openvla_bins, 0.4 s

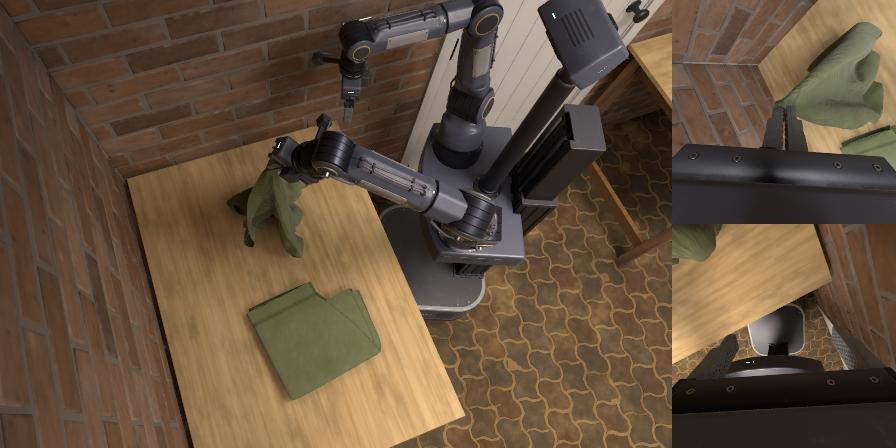R 33 -335 1376, -6 39 92, 4 -92 39, 110. L -137 -131 1142, -59 1 81, 71 49 51, 3. Base. Camera 1448, 6 -39 -92

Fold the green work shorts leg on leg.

128 128 128 128 128 128 255 140 99 88 146 106 140 1 128 128 128
